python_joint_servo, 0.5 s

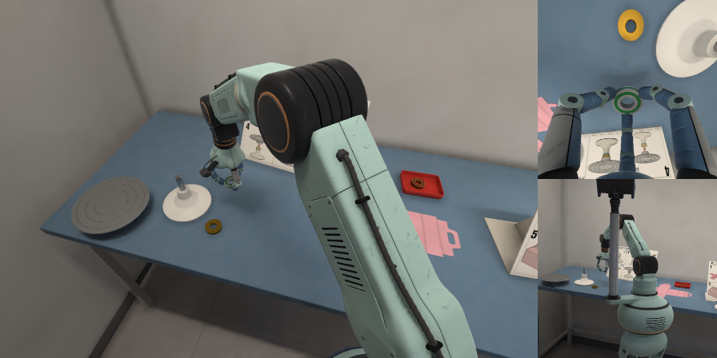R joints -10 41 78 -1 55 1, 590 106 127, 2 0 -100, 99 16 2, 38, tips 0 -26 146, 23 13 146, -25 14 146. Torso joints 315. Base. Head -20 47. Camera 44 183 708, 64 -23 -73, -34 -94 0
arm.servo_j([-0.179, 0.719, 1.359, -0.022, 0.963, 0.025])
arm.gripper.move(0.038)
arm.move_thumb(0.000, -0.026, 0.146)
arm.move_index(0.023, 0.013, 0.146)
arm.move_middle(-0.025, 0.014, 0.146)
torso.move(0.315)
base.move(0.000, 0.000, 0.000)
head.move(-0.346, 0.815)

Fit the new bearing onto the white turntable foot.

arm.servo_j([-0.312, 0.891, 0.916, -0.023, 1.233, 0.016])
arm.gripper.move(0.023)
arm.move_thumb(0.000, -0.010, 0.139)
arm.move_index(0.003, 0.000, 0.136)
arm.move_middle(-0.004, 0.003, 0.136)
head.move(-0.344, 0.813)
